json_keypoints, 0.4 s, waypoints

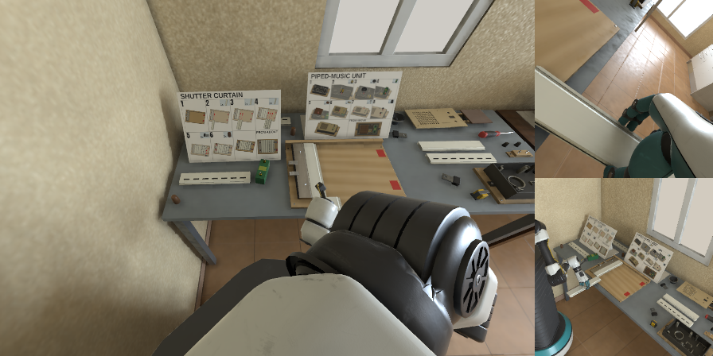R 85 -440 807, -3 -1 -100, -65 -76 3, 54, tips 15 13 124, 23 81 125, 6 82 125, -10 43 56, -22 42 51. Base. Head -42 54. Camera 43 -54 1542, 44 -39 -81, -67 -74 0
{"arm": {"points": [88.4, -439.7, 927.0, 108.4, -412.2, 806.1, 60.7, -468.4, 808.0], "thumb": [15.5, 12.7, 124.4], "index": [23.4, 81.5, 125.2], "middle": [6.4, 81.5, 125.0], "ring": [-10.2, 43.3, 55.7], "little": [-22.1, 41.8, 51.0]}, "base": [0.0, 0.0, 0.000], "head": [-0.732, 0.944]}

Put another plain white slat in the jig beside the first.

{"arm": {"points": [92.5, -444.0, 927.3, 107.8, -422.3, 806.6, 69.7, -467.2, 808.1], "thumb": [16.3, 29.4, 122.3], "index": [22.7, 73.1, 124.4], "middle": [6.2, 73.0, 123.3], "ring": [-10.3, 43.5, 55.4], "little": [-21.5, 41.5, 51.0]}, "base": [0.1, 0.1, 0.000]}
